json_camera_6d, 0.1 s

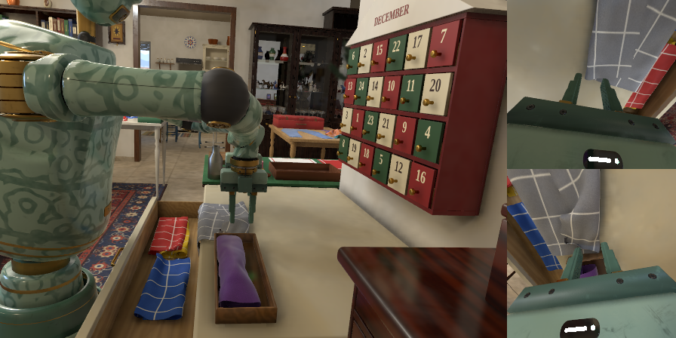R -30 122 907, -6 98 21, 99 3 13, 35. L -37 71 1148, -6 98 20, -99 -3 -11, 36. Base. Camera 1118, 6 -98 -21
{"right": {"position": [-0.030, 0.122, 0.907], "rotation": [-0.124, -0.214, 0.969, 0.991, 0.028, 0.133], "gripper": 0.035}, "left": {"position": [-0.037, 0.071, 1.148], "rotation": [0.105, 0.210, -0.972, -0.993, -0.033, -0.114], "gripper": 0.036}, "base": [0.000, 0.000, 0.000]}

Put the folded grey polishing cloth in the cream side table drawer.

{"right": {"position": [-0.029, 0.124, 0.908], "rotation": [-0.115, -0.214, 0.970, 0.992, 0.031, 0.125], "gripper": 0.035}, "left": {"position": [-0.036, 0.074, 1.148], "rotation": [0.105, 0.210, -0.972, -0.993, -0.031, -0.114], "gripper": 0.036}, "base": [0.000, 0.000, 0.000]}
